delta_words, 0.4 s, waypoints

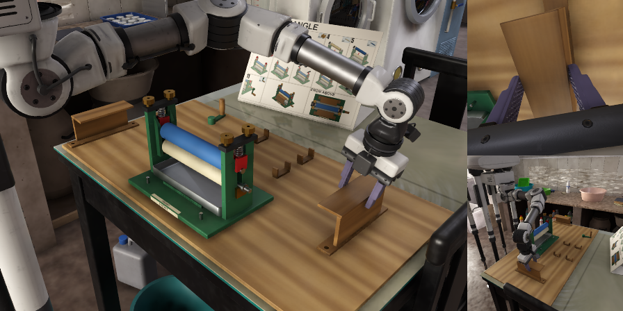R 250 520 769, -16 97 18, 68 25 -69, 57. Base. Camera 609, 0 49 87, 100 0 0

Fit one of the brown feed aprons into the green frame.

R left 30 up 30 away 20 ccw 10 tipright 1 close 9 B500500500
